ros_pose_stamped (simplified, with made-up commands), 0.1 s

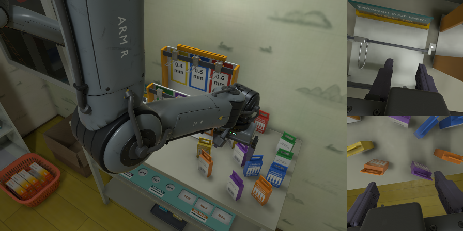R 374 -226 192, 13 3 -99, 26 -97 0, 94. L 386 353 169, 39 8 -92, 24 -97 1, 40. Base. Camera -98 -459 753, 52 55 -65, 72 -69 -1
right_pose: {position: {x: 0.3736, y: -0.2258, z: 0.1915}, orientation: {x: -0.989, y: -0.129, z: -0.068, w: 0.009}}
right_gripper: {position: 0.0940}
left_pose: {position: {x: 0.3861, y: 0.3528, z: 0.1692}, orientation: {x: -0.972, y: -0.119, z: -0.203, w: 0.018}}
left_gripper: {position: 0.0398}
base: {forward: 0.0000, left: 0.0000, turn_left: 0.000}

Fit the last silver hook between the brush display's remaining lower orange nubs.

right_pose: {position: {x: 0.3737, y: -0.2261, z: 0.1912}, orientation: {x: -0.989, y: -0.129, z: -0.067, w: 0.009}}
left_pose: {position: {x: 0.3883, y: 0.4062, z: 0.1444}, orientation: {x: -0.971, y: -0.121, z: -0.205, w: 0.022}}
